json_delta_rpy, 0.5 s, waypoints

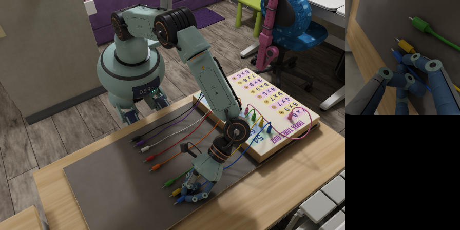R 618 -181 23, 2 -73 -68, -2 68 -73, 17, tips 0 28 102, 11 3 146, -9 3 146. Base. Camera 948 -387 780, -61 34 -72, 54 84 -7

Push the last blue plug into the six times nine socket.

{"arm": {"position": {"x": 0.2, "y": -1.3, "z": -3.1}, "rotation": {"roll": 0.0, "pitch": 0.1, "yaw": 0.0}, "grip": 0.21, "thumb": {"thumb_x": 0.0, "thumb_y": -0.2, "thumb_z": -0.8}, "index": {"index_x": -3.3, "index_y": 14.0, "index_z": 2.5}, "middle": {"middle_x": -3.6, "middle_y": 12.1, "middle_z": 4.4}}, "base": {"forward": 0.0, "left": -0.1, "turn_left": 0.0}}
